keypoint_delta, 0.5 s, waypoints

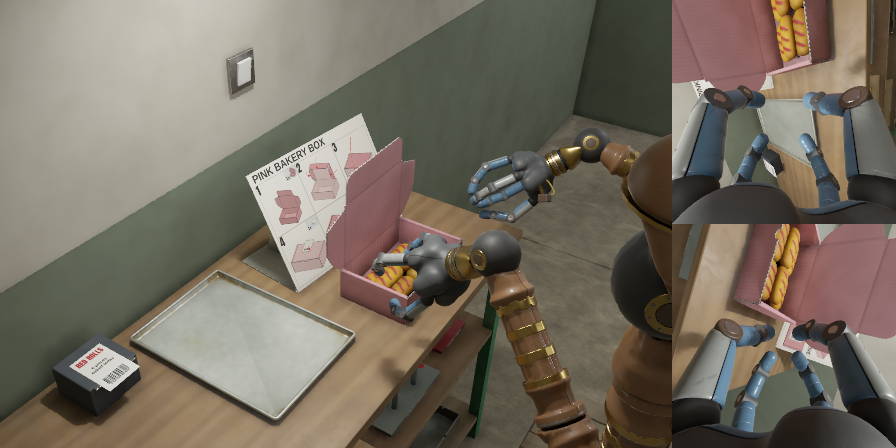R 350 935 1443, -83 56 3, -37 -58 72, 42, tips 0 -31 179, 30 0 179, 0 30 179, -30 0 179. L 134 897 1097, -46 67 59, 85 53 6, 79, tips 0 49 179, 49 0 179, 0 -49 179, -49 0 179. Base. Camera 1936, 0 57 82, 100 0 0

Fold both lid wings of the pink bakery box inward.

R471464535526519476501516471t500500499i500500500m500500500r500500500 L455477515510497493552524527t500487500i486500500m500513500r513500500 B500500500
